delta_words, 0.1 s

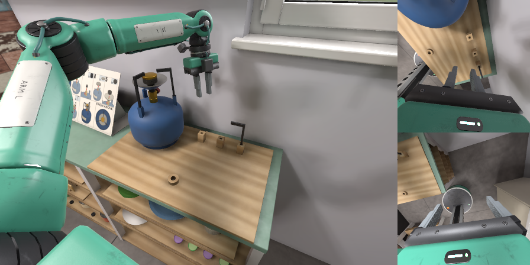R 391 134 193, 0 100 0, 88 0 -48, 110. L 18 293 606, 10 99 -13, 84 -2 55, 32. Base. Head 29 38. Camera 569, 0 62 79, 100 0 0

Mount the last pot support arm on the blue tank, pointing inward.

R right 0 L right 36 down 24 near 5 ccw 9 B500500500
